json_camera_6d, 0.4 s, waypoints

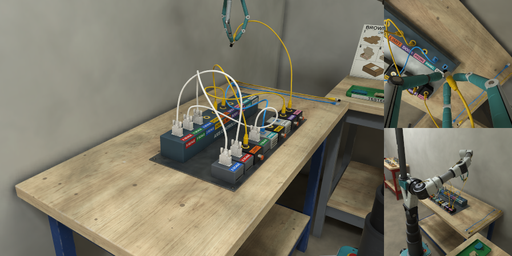R 155 -338 1291, 8 85 51, 42 -50 76, 18, tips 0 -19 200, 13 10 203, -10 3 200. Base. Camera 532, 0 -91 -41
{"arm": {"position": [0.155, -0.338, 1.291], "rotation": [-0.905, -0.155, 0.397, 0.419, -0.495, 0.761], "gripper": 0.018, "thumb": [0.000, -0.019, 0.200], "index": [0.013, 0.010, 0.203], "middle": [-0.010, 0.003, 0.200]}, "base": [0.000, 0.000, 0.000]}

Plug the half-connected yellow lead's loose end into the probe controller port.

{"arm": {"position": [0.145, -0.273, 1.243], "rotation": [-0.985, -0.045, 0.168, 0.153, -0.684, 0.713], "gripper": 0.003, "thumb": [0.000, -0.019, 0.200], "index": [0.004, 0.008, 0.200], "middle": [-0.001, 0.003, 0.199]}, "base": [0.000, 0.000, 0.000]}
